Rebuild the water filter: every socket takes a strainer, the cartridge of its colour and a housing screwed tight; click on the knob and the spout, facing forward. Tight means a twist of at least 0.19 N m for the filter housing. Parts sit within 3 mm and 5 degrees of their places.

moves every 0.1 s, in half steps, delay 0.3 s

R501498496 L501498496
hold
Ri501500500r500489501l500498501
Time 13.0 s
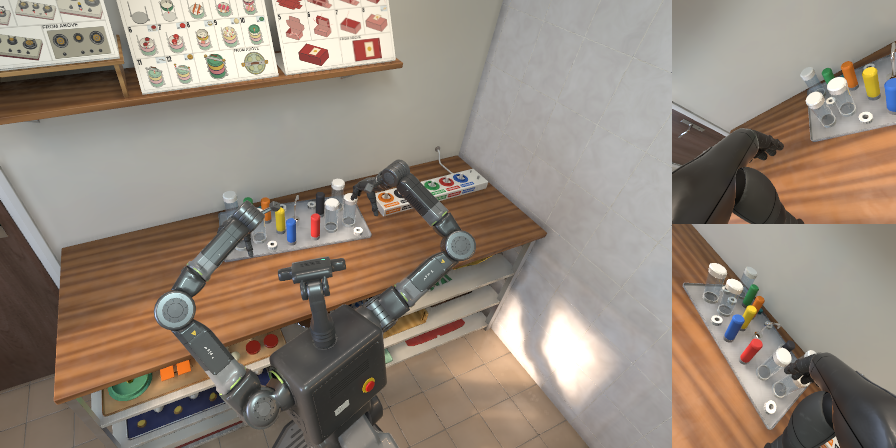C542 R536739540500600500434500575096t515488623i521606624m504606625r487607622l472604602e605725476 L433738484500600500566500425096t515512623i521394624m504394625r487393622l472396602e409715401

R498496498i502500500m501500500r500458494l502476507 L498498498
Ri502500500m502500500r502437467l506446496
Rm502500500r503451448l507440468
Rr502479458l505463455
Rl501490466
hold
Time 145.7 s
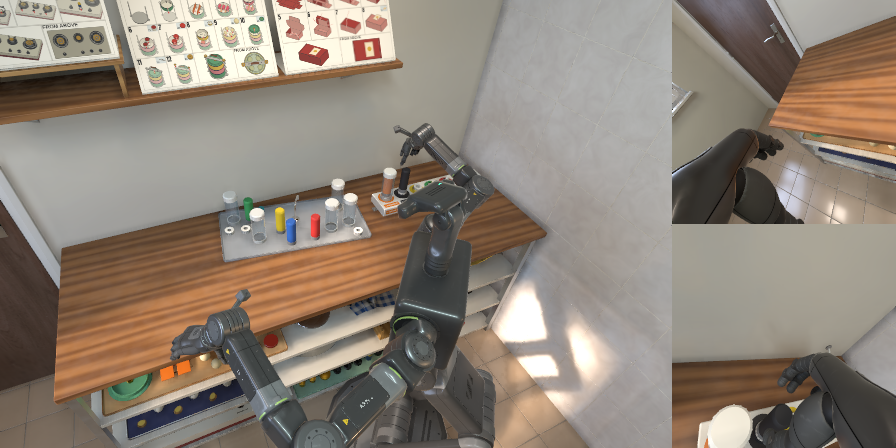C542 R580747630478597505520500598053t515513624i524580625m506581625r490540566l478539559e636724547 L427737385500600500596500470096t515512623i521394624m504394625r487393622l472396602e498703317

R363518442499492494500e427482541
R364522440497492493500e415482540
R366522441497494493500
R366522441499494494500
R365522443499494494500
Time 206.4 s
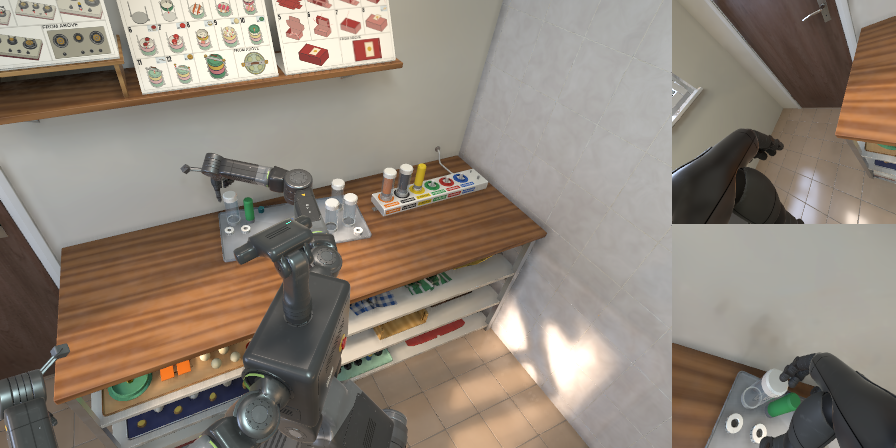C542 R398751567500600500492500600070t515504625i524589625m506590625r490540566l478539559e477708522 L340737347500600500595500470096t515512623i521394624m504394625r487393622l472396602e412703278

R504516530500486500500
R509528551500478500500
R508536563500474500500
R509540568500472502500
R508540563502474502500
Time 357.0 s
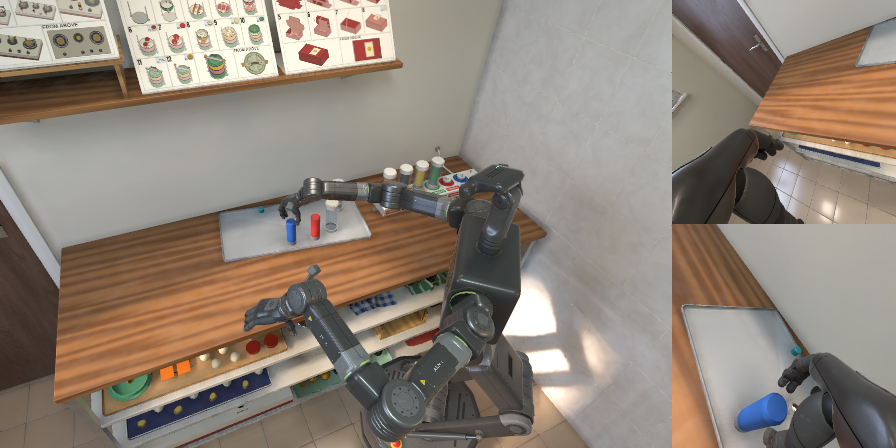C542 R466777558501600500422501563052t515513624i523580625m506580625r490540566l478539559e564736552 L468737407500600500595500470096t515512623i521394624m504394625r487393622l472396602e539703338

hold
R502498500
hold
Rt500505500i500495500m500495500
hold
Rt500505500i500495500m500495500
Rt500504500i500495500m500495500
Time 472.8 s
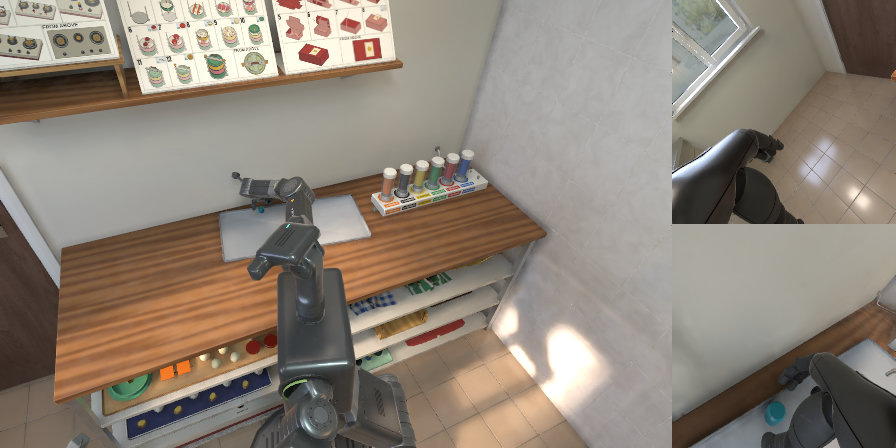C542 R427798605478596517563500578058t515511624i524583626m506583626r490541566l478540559e476720528 L377737293500600500599500511096t515512623i521394624m504394625r487393622l472396602e470704259

Rt500499500m500499500
R500502498t500506499i500494499m500495499r500500499
Rt500513498i499492499m500494498r500500497l501500498
Rt501515497i499490498m500493498
Rr500500497l501500497
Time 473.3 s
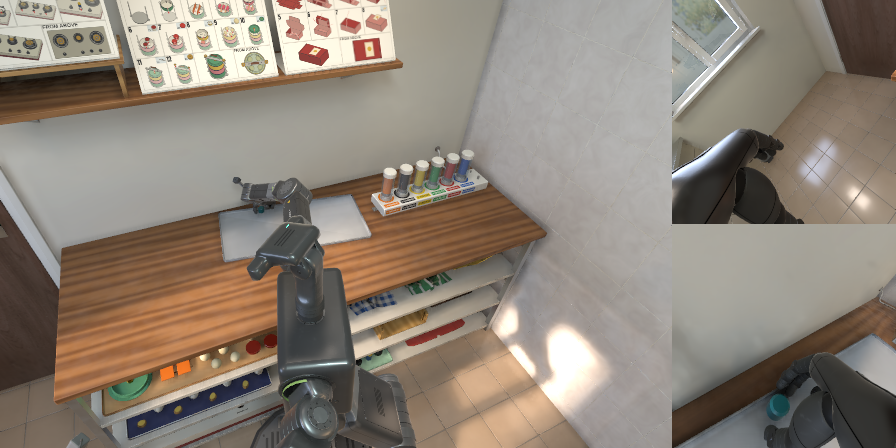C542 R428803605478596517563500578044t515517625i524576626m506574626r490541566l478540559e473721528 L377737293500600500599500511096t515512623i521394624m504394625r487393622l472396602e470704259

Rt499493502i500503501m500504502r500500502l500500502
Rt499489502i500505501m500506502r500500502l500500502
Rt499497502i500501501m500500501r500500503
Rt501508499i500496499m500495499r500500499l500500499
Rt501514497i500492499m500492498r500500497l500500497
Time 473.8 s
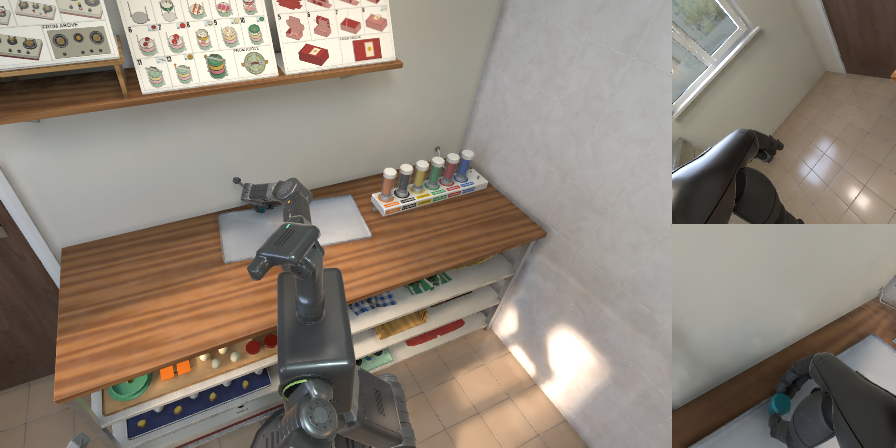C542 R428804604478596517563500578026t516529623i523569625m506569624r490540563l479540557e473722528 L377737293500600500599500511096t515512623i521394624m504394625r487393622l472396602e470704259

Rt501515496i499491498m500492498
Rt500508498i499494499r500500497l501501498
Rt500505499i499496499m500496499r500500497l501501498
R497488495l500501498
R490470490500498500500r500500497l500500498
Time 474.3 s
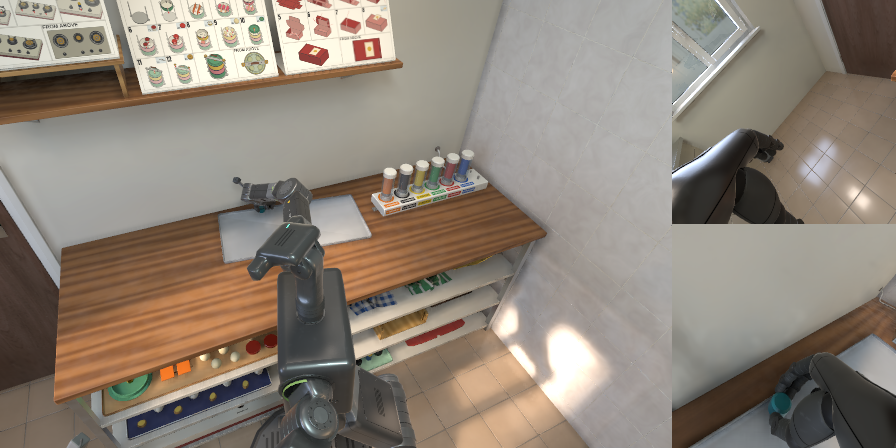C542 R428804605478596517563500578022t516531623i524568625m506567624r490540562l479540556e473722528 L377737293500600500599500511096t515512623i521394624m504394625r487393622l472396602e470704259

R480446481500492500500t500507499m500496499l500500498
R465422472500486500500
R451406462500482500500t500508498i500496500m500495499r499501498l500501498
R437400451500478500500t500510497i500495499
R426400444500474500500t500511497i499494499m500494498
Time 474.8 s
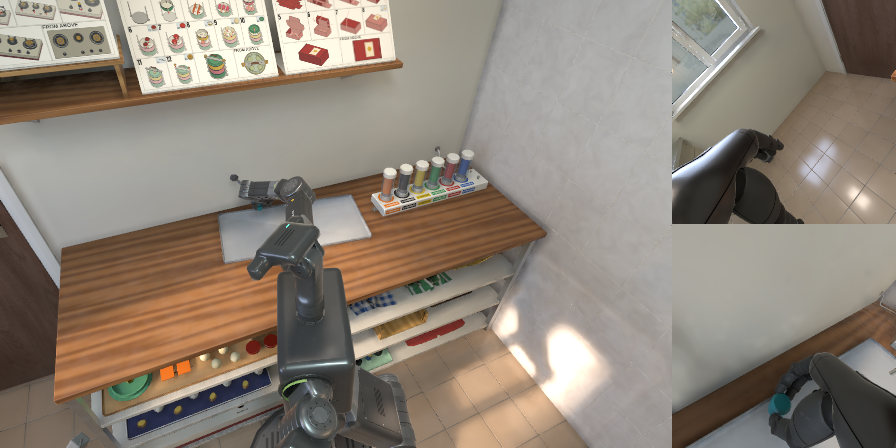C542 R425797602478596516560500580022t516530624i523567625m506567625r490540558l479541553e476720528 L377737293500600500599500511096t515512623i521394624m504394625r487393622l472396602e470704259

R421400441500470500500t501512497m500493498r500502499
R421402439500470500500t501513496i499493498m500492497
R421402439500470500500
R423406442500472500500
R432416448500474500500
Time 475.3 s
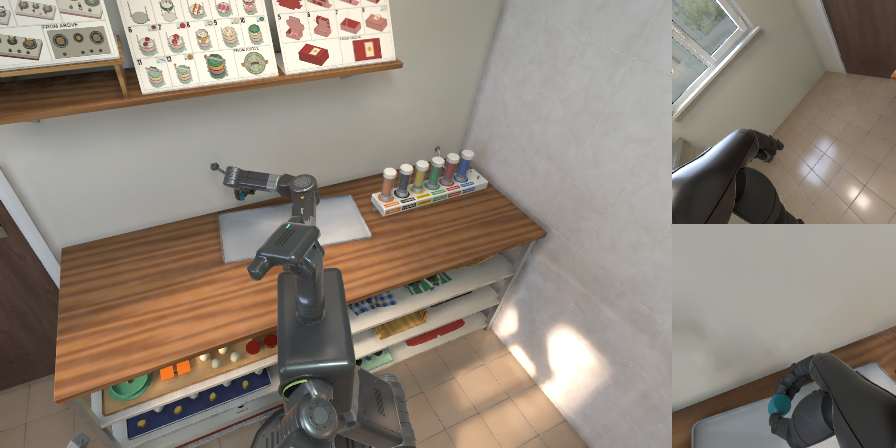C542 R409773590475596511542500591021t516530624i523567625m506566625r490542556l478542551e482718528 L377737293500600500599500511096t515512623i521394624m504394625r487393622l472396602e470704259

R446432457500480500500
R460450468500486500500t500509498i500496500m500495499
R476468480500490500500
R490484490
Ri499496499
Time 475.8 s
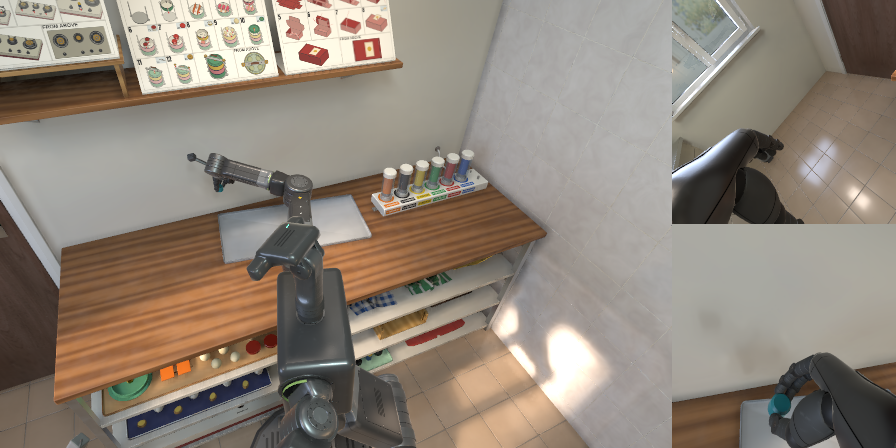C542 R393754578474596506523500597021t516530624i524566625m506566625r490543556l478542551e476718528 L377737293500600500599500511096t515512623i521394624m504394625r487393622l472396602e470704259

hold
hold
B498499499
B489495493
B477490485
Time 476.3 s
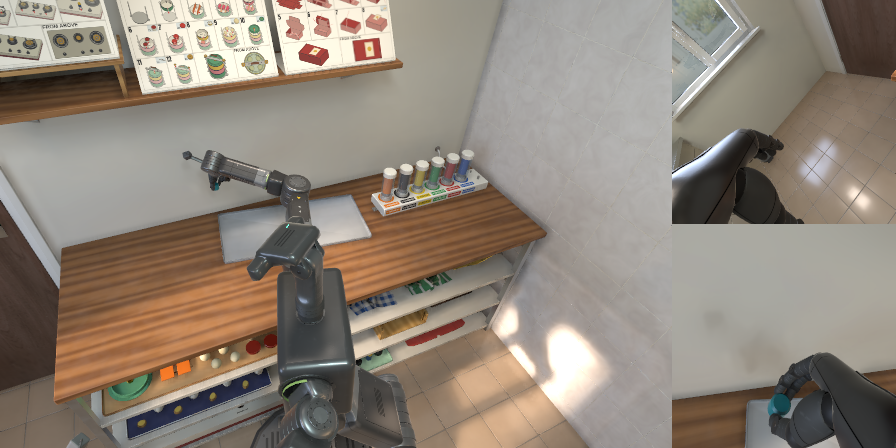C542 R390750575473596505519500598022t515530624i524566625m507566625r490543556l478542551e474718528 L377737293500600500599500511096t515512623i521394624m504394625r487393622l472396602e470704259

B464484477
Rt502509498 B453479471
B446476466
B443476464
B444476464
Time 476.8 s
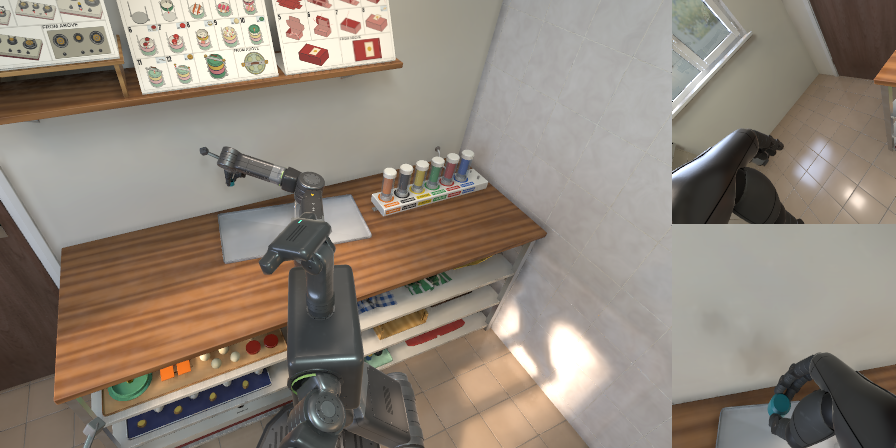C542 R409750585474596506524500597022t515530624i524566625m507566625r490543556l478542551e488718533 L382738304501600500600499507096t515512623i521394624m504394625r487393622l472396602e474704264

B446477466
B453480470
R497496497 B463484477
B475489484
B488495492
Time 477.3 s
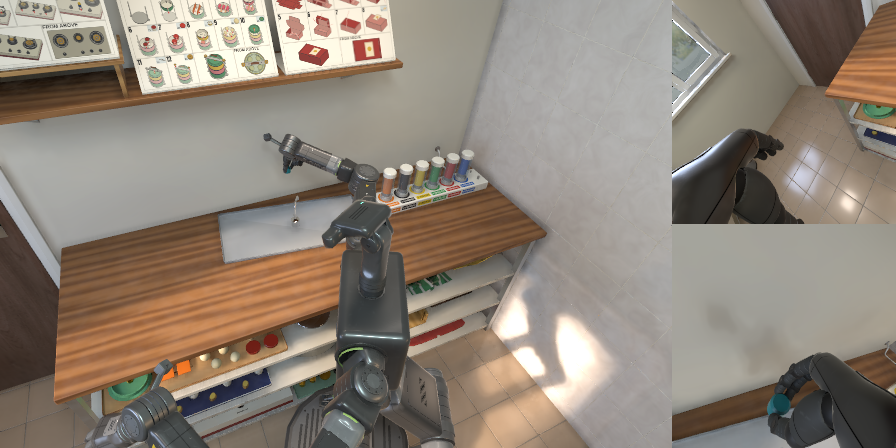C542 R464750610474596509536501593022t517530624i524566625m507566625r490543556l478542551e533718548 L401737335500600500600500494096t515512623i521394624m504394625r487393622l472396602e485704283

Rt500510497m499495498 B493496494
B488490491
B476482483
B464475475
B455469469
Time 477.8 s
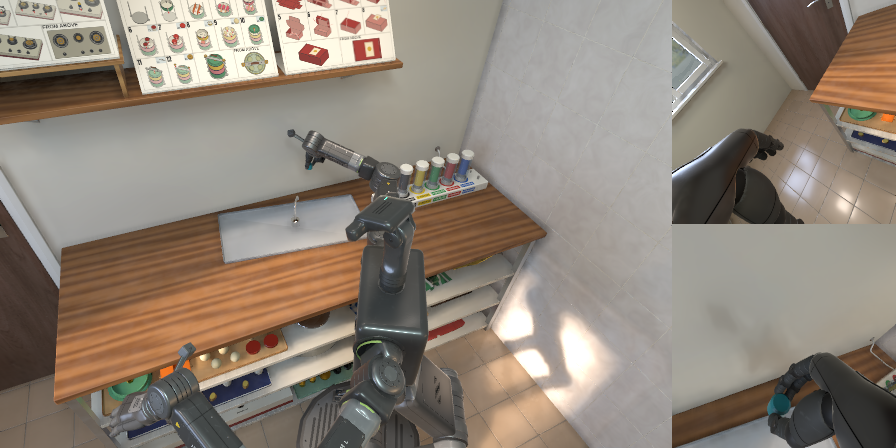C542 R482750616475596511540500592021t516530624i524566625m506566625r490543556l478542551e552718552 L407738344501600500599499489096t515512623i521394624m504394625r487393622l472396602e490704291

B451465466
Rt499509497 B449464465
B450465465
B453468467
B461473472
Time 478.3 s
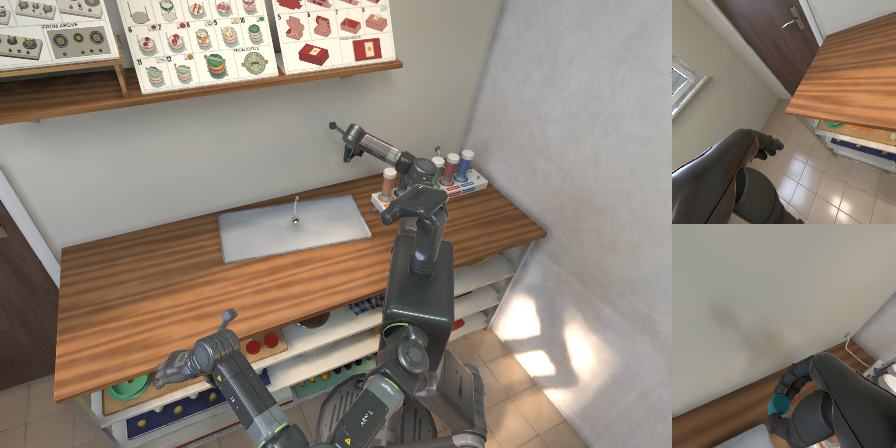C542 R528750635476596513550501587021t516530624i524567625m506566625r490543556l478542551e587718561 L426736372500600500598500479096t515512623i521394624m504394625r487393622l472396602e500704307

B469478477
B479485484
B490492493
B494494496
B489487490
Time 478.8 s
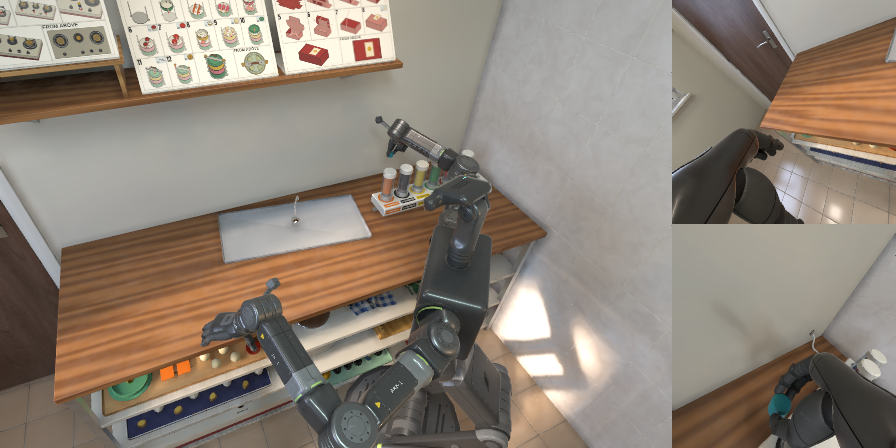C542 R574750647477596515558501581021t515530624i524566625m506566625r490543556l478542551e627718569 L444737396500600500595500469096t515512623i521394624m504394625r487393622l472396602e513704325

B479476481
Rt501510498i499495499 B470466475
Rt501509498i499496499 B463459470
B459455466
B458454464
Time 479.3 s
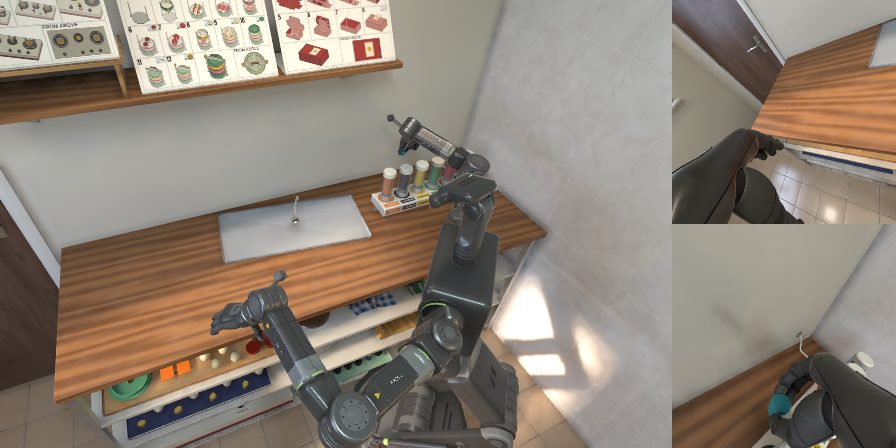C542 R590749652479596517562499579021t515530624i524566625m506566625r490543556l478542551e641718571 L449739406501600500594499465096t515512623i521394624m504394625r487393622l472396602e517704333

B459456465
B463460468
B469465473
B477474480
B486484488
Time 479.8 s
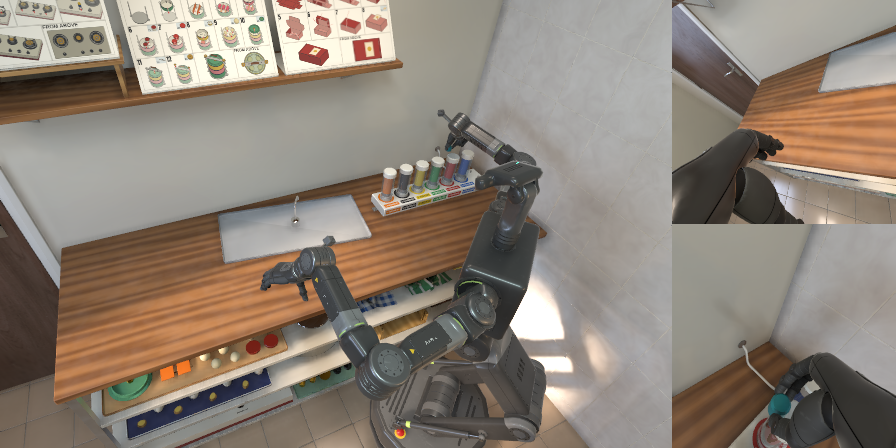C542 R647750666481596519571501570021t516530624i523566625m506565625r490543556l478542551e685718579 L477737440500600500588500453096t515512623i521394624m504394625r487393622l472396602e533704357

hold
hold
Rt500509498
hold
hold
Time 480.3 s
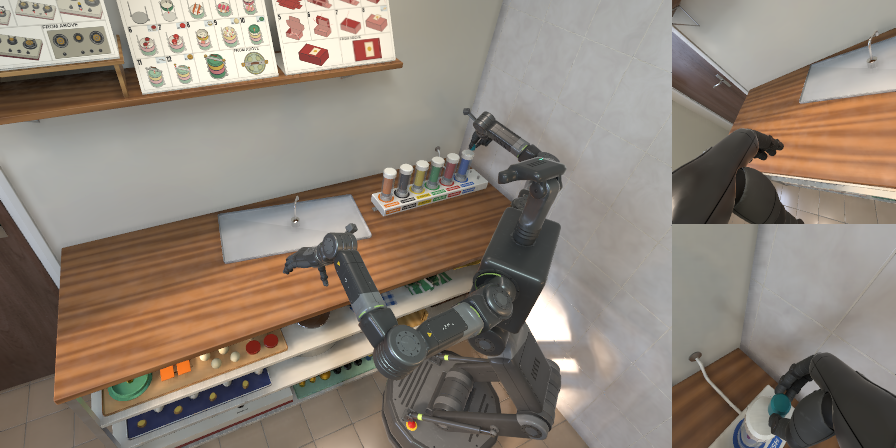C542 R670750669481596520575501567021t516530624i523566625m506565625r490543556l478542551e708718580 L489737452500600500586500449096t515512623i521394624m504394625r487393622l472396602e542704369

hold
hold
hold
hold
R500476498
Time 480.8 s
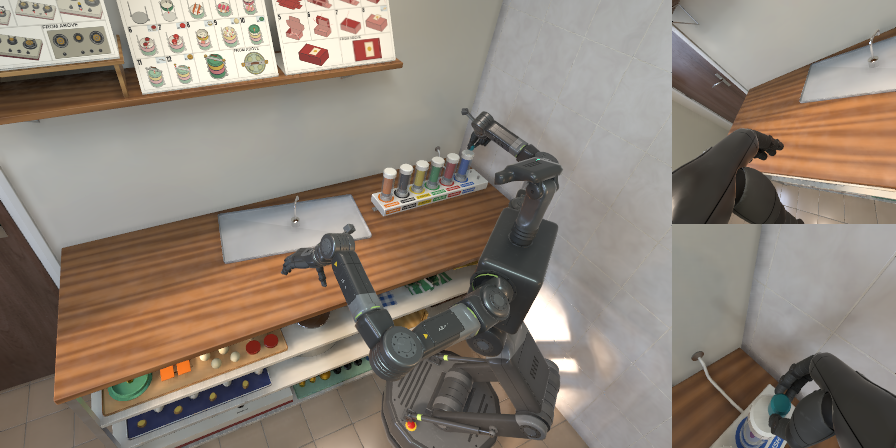C542 R670750669482596520575501567022t515530624i523566625m506565625r490543556l478542551e707718580 L489737452500600500586500449096t515512623i521394624m504394625r487393622l472396602e541704369

R510458502500498500500
R533448509500492500500
R557460521500486500500
R570500545500482500500
R564544562500480500500
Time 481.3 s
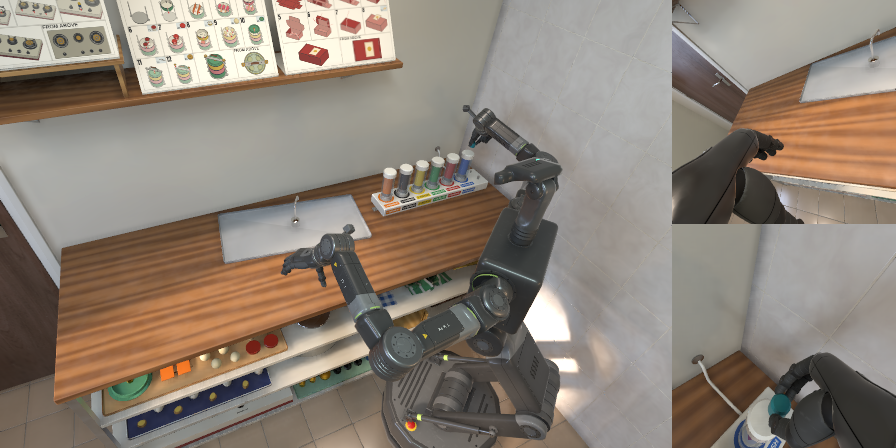C542 R670746669482596520574500567022t515530624i523566625m506565625r490543556l478542551e707718580 L488737452500600500586500449096t515512623i521394624m504394625r487393622l472396602e541704369

R542586561500484498500t500510497i500495499
R520610546502490498500t500512497m500494498
R504622526t500513496i499494498
R500622508t501514496m500493497
R500612498t501515496i499493498m500492497
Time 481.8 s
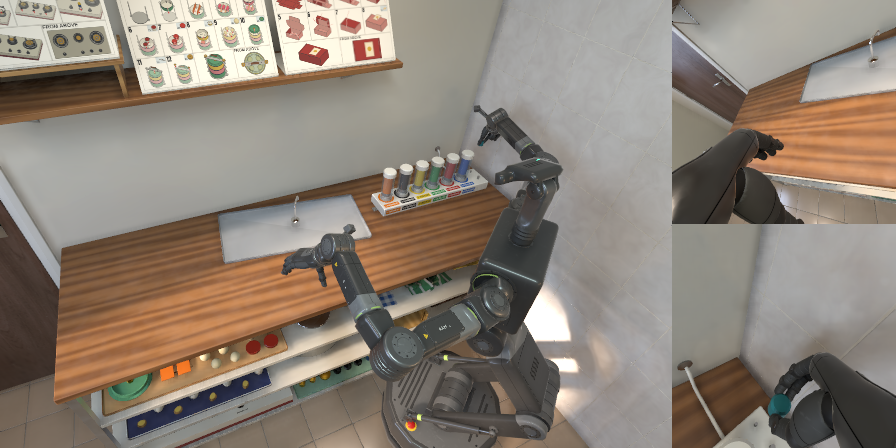C542 R684753681479596516564501577021t515530624i524566625m506565625r490543556l478542551e707718580 L488737452500600500586500449096t515512623i521394624m504394625r487393622l472396602e541704369

R501596496
R498572498
R497548497
R498522498t501512497i499494499m500493498
R500506498t501510497i499495499m500494498
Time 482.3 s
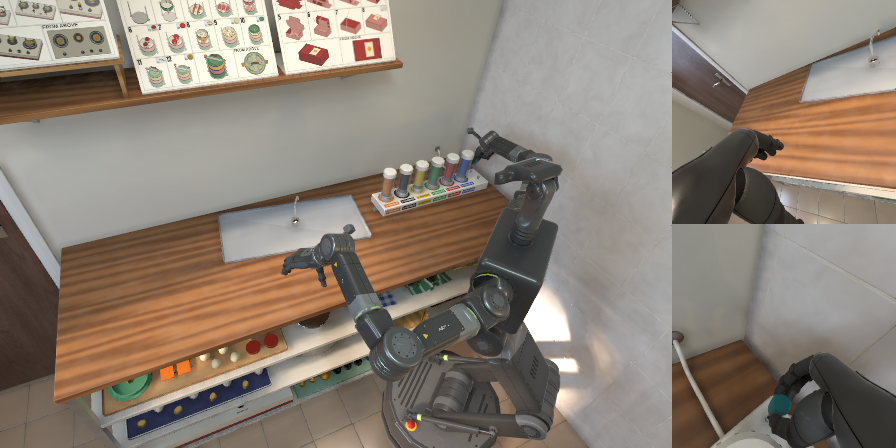C542 R685781683479596517563500578021t515530624i524566625m506565625r490543556l478542551e705720582 L488737452500600500586500449096t515512623i521394624m504394625r487393622l472396602e541704369

hold
hold
hold
hold
hold
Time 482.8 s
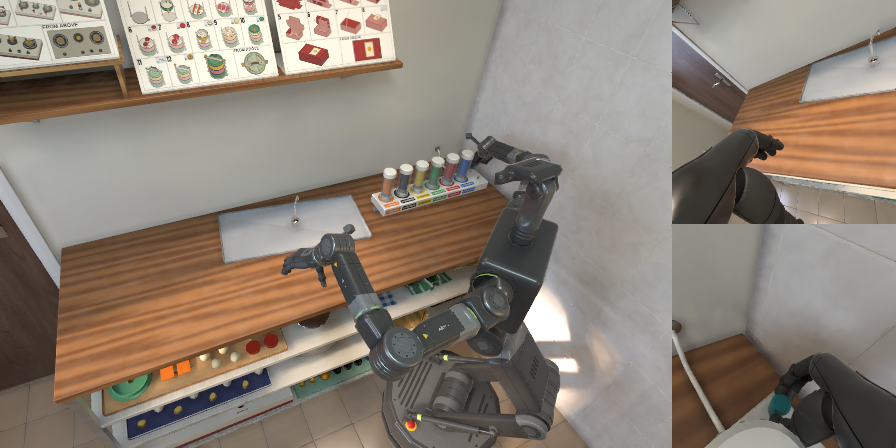C542 R685786683479596517563500578021t515530624i523566625m506565625r490543556l478542551e703721582 L488737452500600500586500449096t515512623i521394624m504394625r487393622l472396602e541704369

R498496498
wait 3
R500506498502498502500
R502516498503498505500
R502522498503500505500
R500520498
R498520498
R498518500
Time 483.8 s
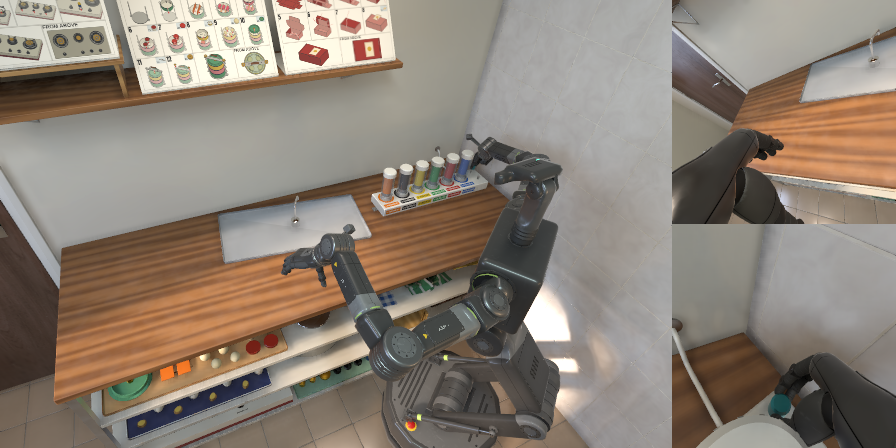C542 R685787683478596517562500578021t515530624i523566625m506565625r490543556l478542551e704721582 L488737452500600500586500449096t515512623i521394624m504394625r487393622l472396602e541704369

R498512500
hold
hold
hold
R498504498t502519494i499491497m500491496r500500501
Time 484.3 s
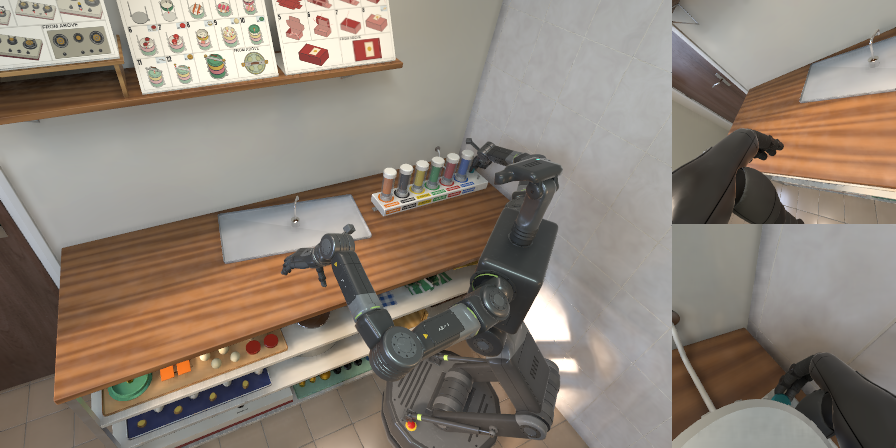C542 R685793683476595518563501578021t515530624i523566625m506565625r490543556l478542551e702722583 L488737452500600500586500449096t515512623i521394624m504394625r487393622l472396602e541704369

R498510498t503529489i498486496m500485494l500500501
R498516498t504532487i498484495m500484493
R498522498500500500500t504536484i498483494m499482492r500500499l500500499
R498528500t505539481i497480493m499480491l500500499
R498532500t505542477i497478491m498478489
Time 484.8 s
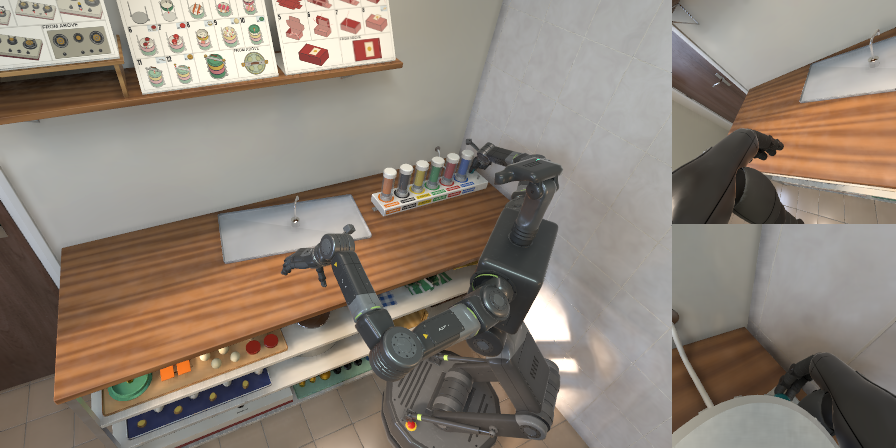C542 R685793683476595519563500578020t515530624i523565625m506565625r490543557l478542551e702722583 L488737452500600500586500449096t515512623i521394624m504394625r487393622l472396602e541704369

R498530500
R498530498
Rm503482492
hold
hold
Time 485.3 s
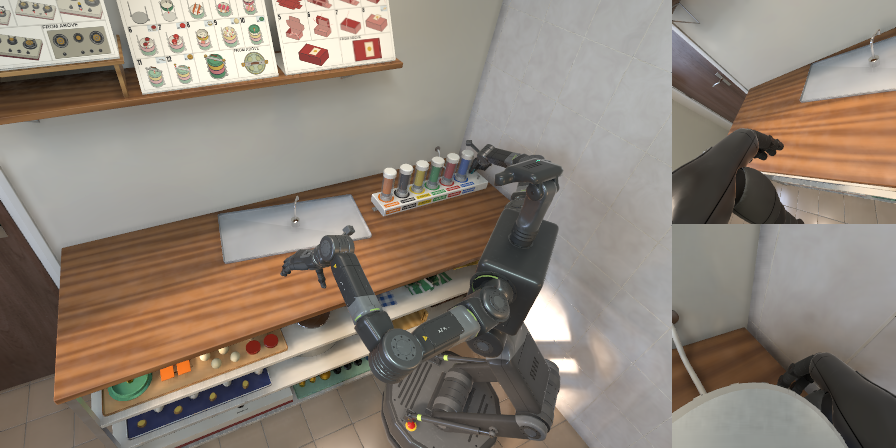C542 R685794683476595520563499578018t516531624i525565625m503563623r490543556l478542551e701723583 L488737451500600500586500449096t515512623i521394624m504394625r487393622l472396602e541704369

R498514502
R498504502
R497494503
R498486502
R498484502
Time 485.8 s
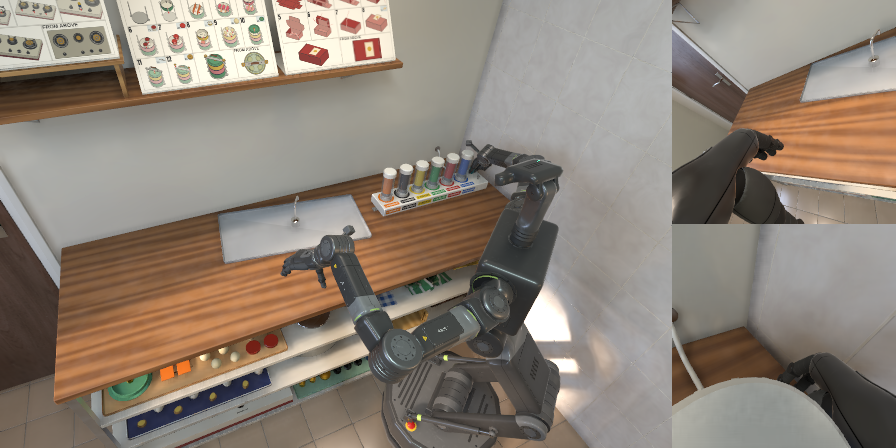C542 R685794683476595520563499578017t518532623i527566625m502562623r490543556l478542551e701723583 L488737451500600500586500449096t515512623i521394624m504394625r487393622l472396602e541704369

hold
hold
Rt503532485i495483494m503484492
Rt501512497i498494499m502495498
Rt500499500i501500500m500501500
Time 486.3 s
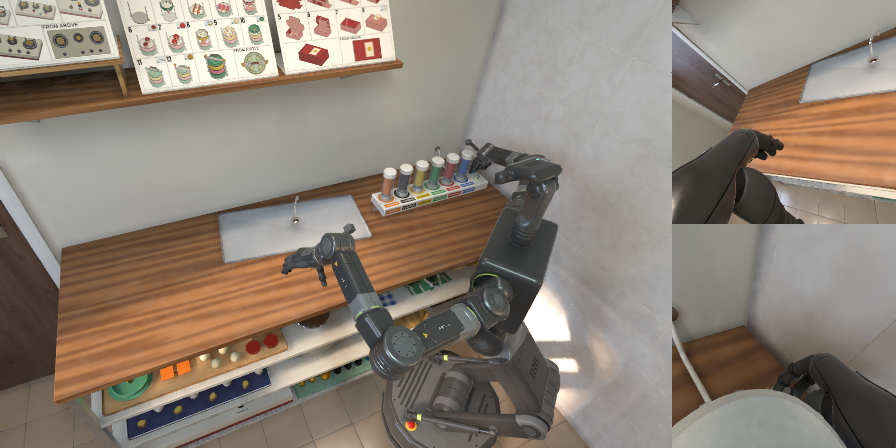C542 R685794683477596518563501578017t517532623i526565625m502562624r490543556l478542551e702722583 L488737452500600500586500449096t515512623i521394624m504394625r487393622l472396602e541704369

Rt500499500i501501500
Rt501499499i501502499m499502499
Rt501499500i500503500m499502500
Rt501494500i500506500m500506500r500499502l500499501
Rt499487500i499510500m502512501r500497503
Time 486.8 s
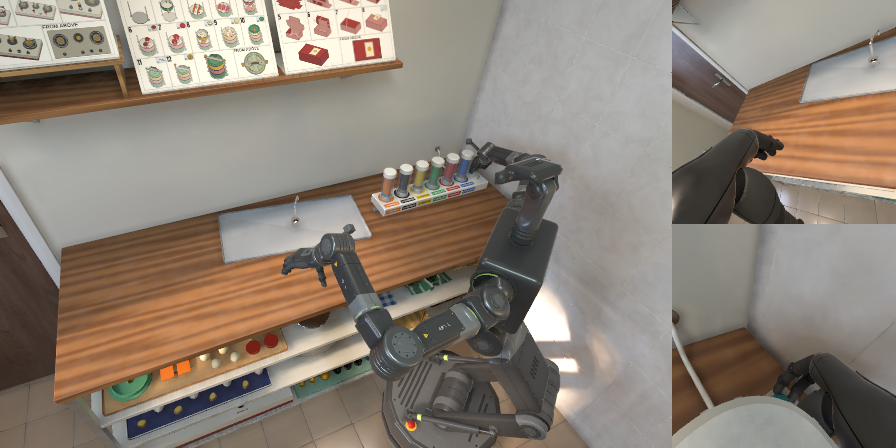C542 R685793683476595518563501578022t516529624i526567625m502564625r490543556l478542551e703722583 L488737452500600500586500449096t515512623i521394624m504394625r487393622l472396602e542704369

Rt499484500i498514500m502517501r500498506l501498505
Ri498510500m503512500l501499503
Rt499494500i498504500m503505500r500500503l501499506
Rm503501500r500500502
R500494498r500500502
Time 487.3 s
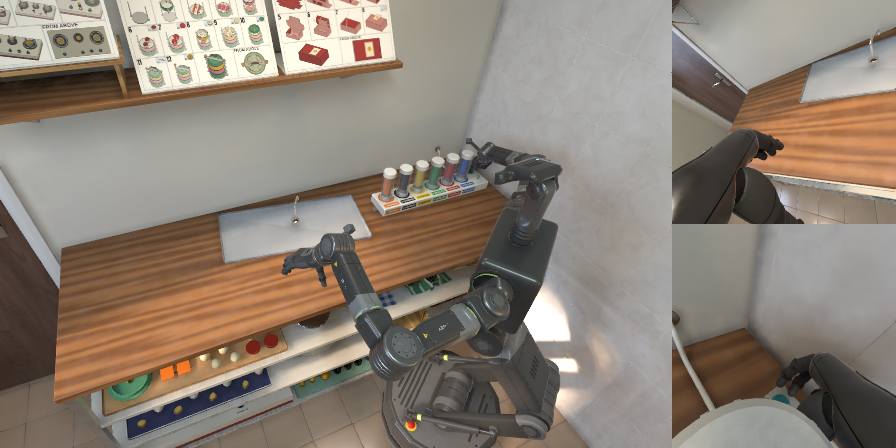C542 R685793683476595519563501578051t516515624i525581625m503580625r490540561l478540554e703722583 L488737452500600500586500449096t515512623i521394624m504394625r487393622l472396602e541704369

R500476498r500500502l500500502
R498450500r500500502
R498416500r500500502
R498392498
R500370498
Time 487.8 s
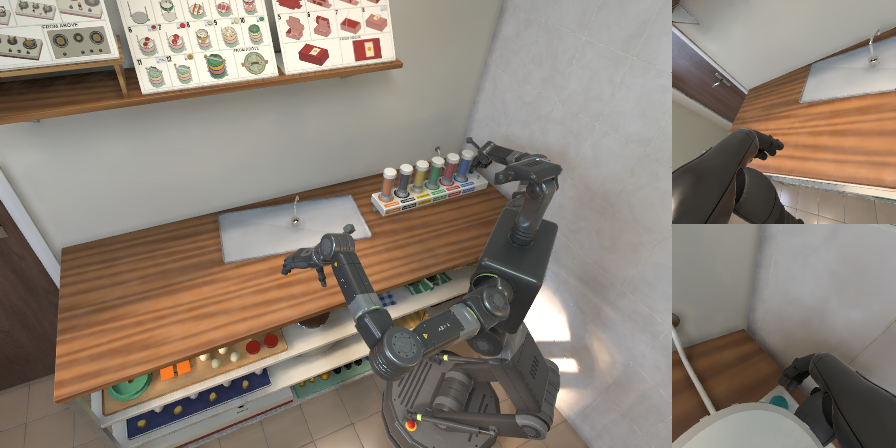C542 R685791683476595518563501578057t515511624i524582625m506582625r490540564l479539559e703722582 L488737452500600500586500449096t515512623i521394624m504394625r487393622l472396602e541704369

R498364498
R498372500
R498388500
R498416500
R497442497
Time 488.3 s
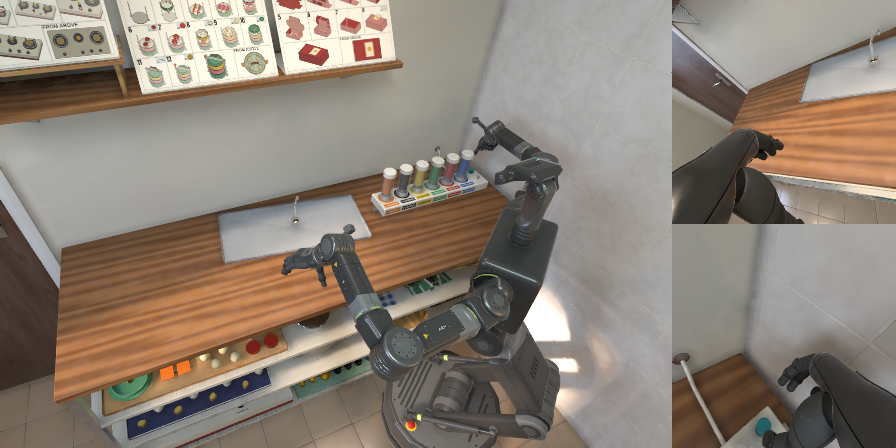C542 R685762683476595519563500578057t515511624i524582625m506582625r490540566l478539560e708718580 L488737452500600500586500449096t515512623i521394624m504394625r487393622l472396602e541704369

R497470497
R498486500
hold
hold
R498498498
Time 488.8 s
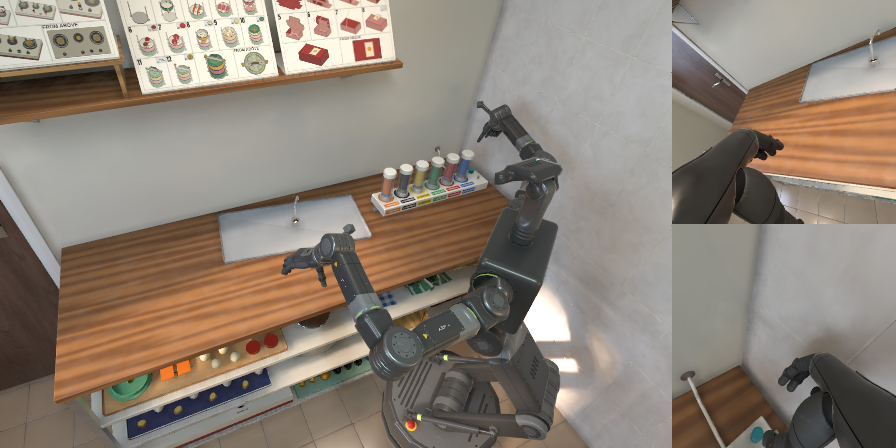C542 R685746683476595518563501578057t515511624i524582625m506582625r490540566l478539560e706717581 L488737452500600500586500449096t515512623i521394624m504394625r487393622l472396602e541704369

R497498497
R495498497500498500500
R486496499502496502500
R476496499501492504500
R466494498503488505500
R455494498503484507500
R447492498502482509500
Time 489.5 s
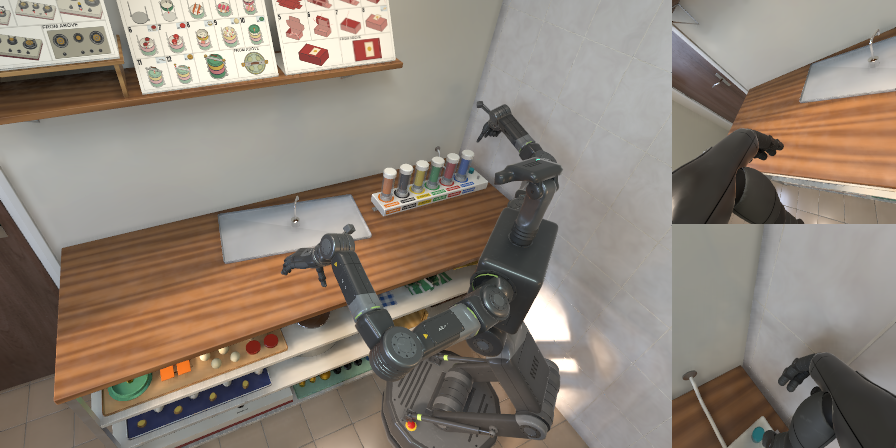C542 R684746683475595518562501579057t515511624i524582625m506582625r490540566l478539560e705717581 L488737452500600500586500449096t515512623i521394624m504394625r487393622l472396602e541704369

R439490497504480511500
R431490495504478511500
R426490491505476513500
R421490488505474515500
R420488484504474517500
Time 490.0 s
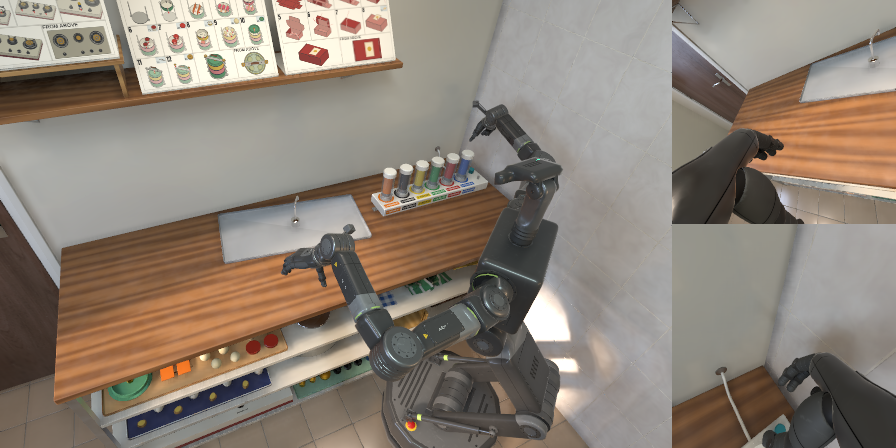C542 R673745683467593516551503586057t515511624i524582625m506582625r490540566l478539560e705718582 L488737452500600500586500449096t515512623i521394624m504394625r487393622l472396602e541704369

R414488481504472517500
R413486476504472517500
R414486474504472519500
R416486471503474521500
R419484469505474522500
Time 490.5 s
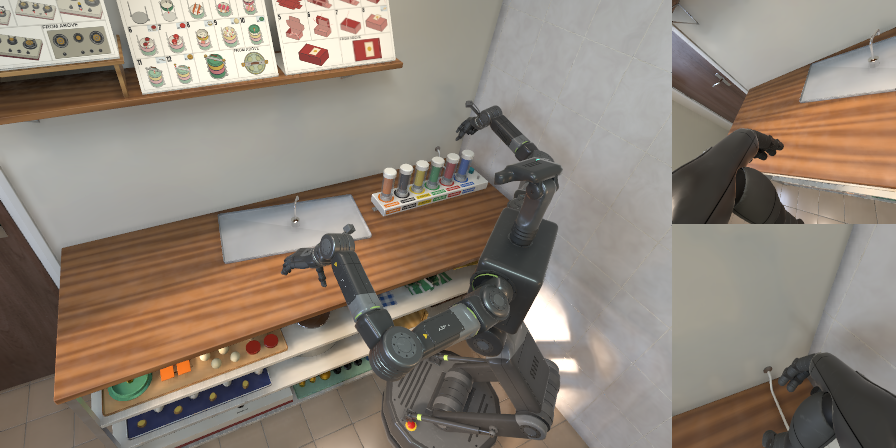C542 R655743681454588512533505594057t515511624i524582625m506582625r490540566l478539560e703718582 L488737452500600500586500449096t515512623i521394624m504394625r487393622l472396602e541704369

R426484467506476520500
R432482466504478519500
R438482465502480519500
R442482468501482521500e500500500
R449482470502484519500e502500498
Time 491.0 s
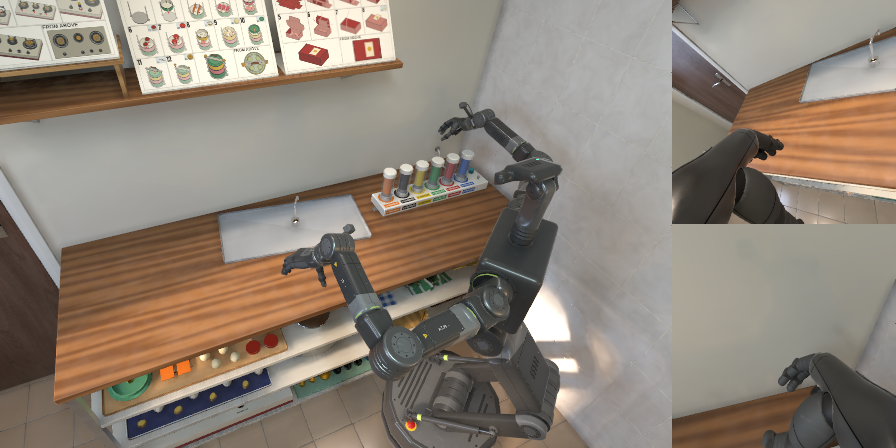C542 R632739673437578501507504600057t515511624i524582625m506582625r490540566l478539560e703718583 L488737452500600500586500449096t515512623i521394624m504394625r487393622l472396602e541704369

R455482471502486517500e502500498
R463484473502488517500e502500498
R468484476501490515500e502500498
R476486480501490513500e502500498
R479488483502492511500e500500500
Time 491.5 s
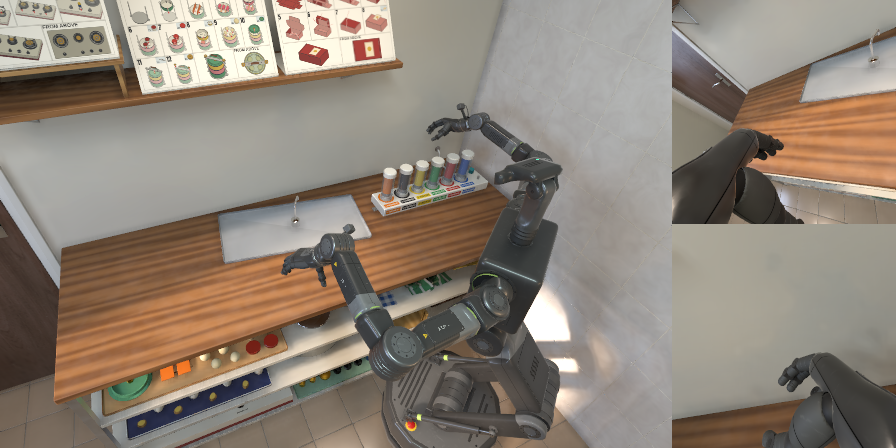C542 R618735665426567492492502600057t515511624i524582625m506582625r490540566l478539560e703718583 L488737452500600500586500449096t515512623i521394624m504394625r487393622l472396602e541704369

R485492486e502500498
R490492490501498504500e502498498
Re502498500
R498496498500498502500e500500500
R498498498e498502502
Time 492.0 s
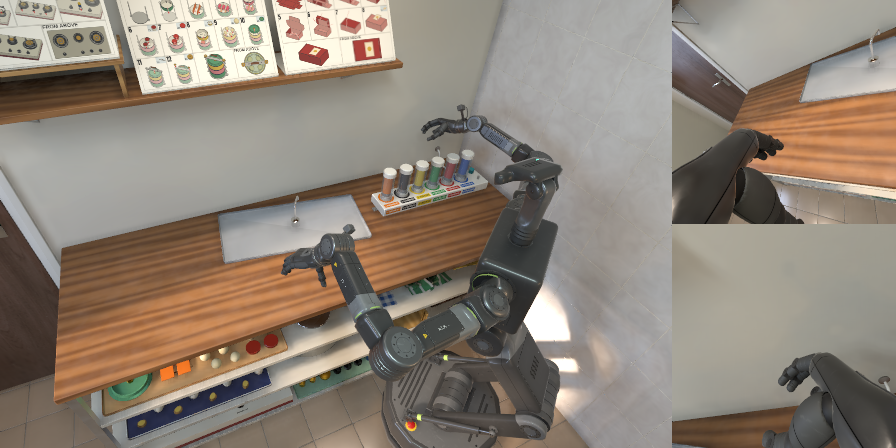C542 R612733660421560487485500599057t515511624i524582625m506582625r490540566l478539560e703718582 L488737452500600500586500449096t515512623i521394624m504394625r487393622l472396602e541704369

Re500502500
Re500500500
hold
hold
R481498485502498498500
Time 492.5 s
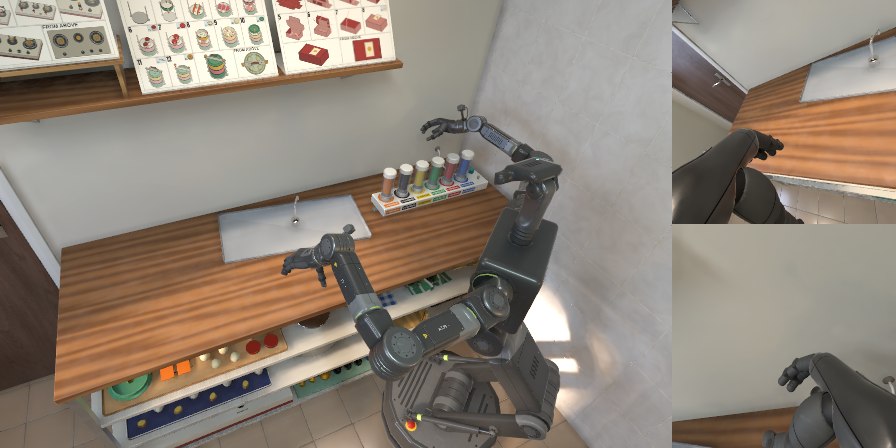C542 R611732660420558486483500599057t515511624i524582625m506582625r490540566l478539560e703718582 L488737452500600500586500449096t515512623i521394624m504394625r487393622l472396602e541704369

R457500472503496497500
R428508457503492497500
R408520446505488495500
R392530434507486495500
R384536431508484494500
R383540428508484494500
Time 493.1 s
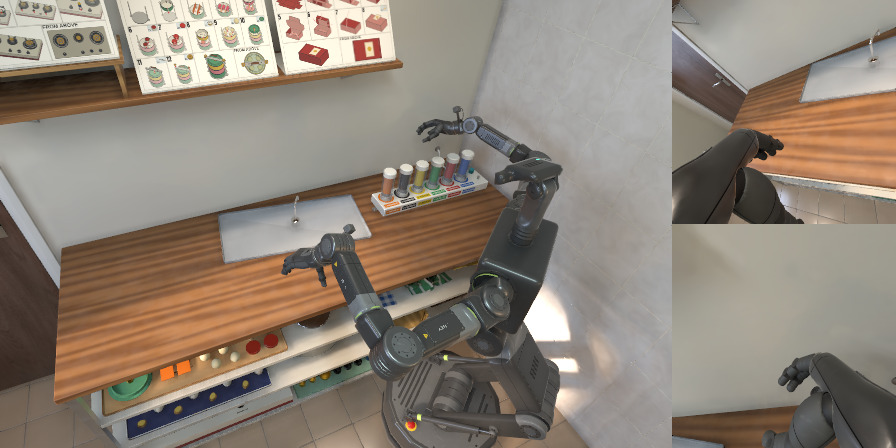C542 R604733655421560485481499598057t515511624i524582625m506582625r490540566l478539560e701719583 L488737452500600500586500449096t515512623i521394624m504394625r487393622l472396602e541704369

R383542428507486495500
R383542428507486495500
R384542431507486495500e427520516
R396538435507486495500
R408532442507488497500
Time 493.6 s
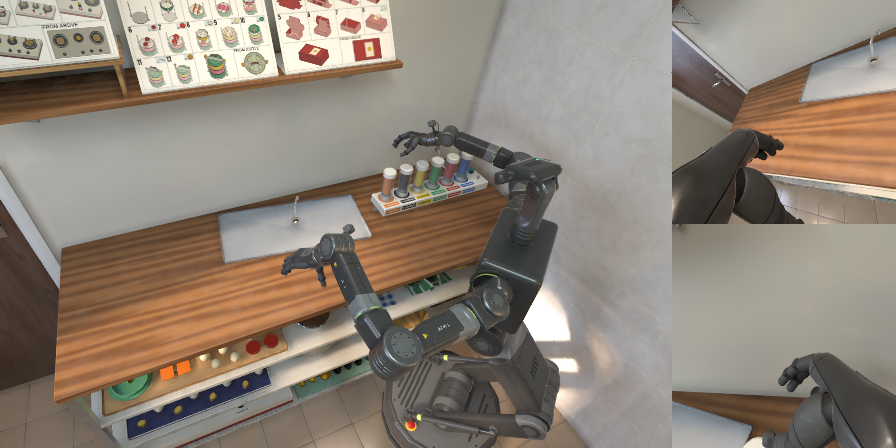C542 R576742638426564479468494595057t515511624i524582625m506582625r490540566l478539560e689724588 L488737452500600500586500449096t515512623i521394624m504394625r487393622l472396602e541704369

R432522456507490497500
R453516471
R477506485
hold
hold
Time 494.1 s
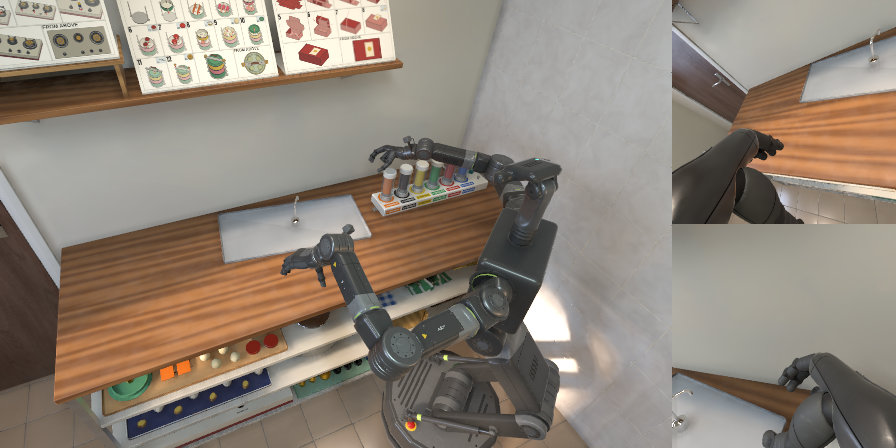C542 R553751624431568475458490590057t515511624i524582625m506582625r490540566l478539560e671729591 L488737452500600500586500449096t515512623i521394624m504394625r487393622l472396602e541704369

hold
hold
hold
R502498498
R504498499
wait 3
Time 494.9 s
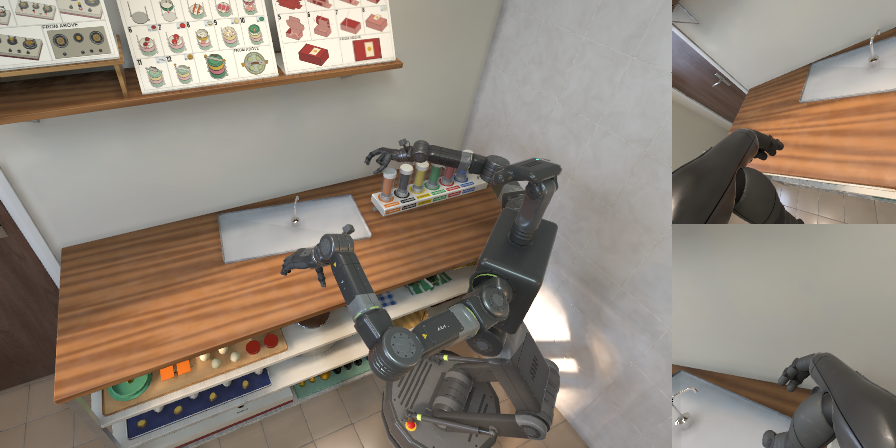C542 R549753621432569475457489590057t515511624i524582625m506582625r490540566l478539560e669730591 L488737452500600500586500449096t515512623i521394624m504394625r487393622l472396602e541704369

R502498498
B504505500
B510514500
B517525500
B524534500
B530542500
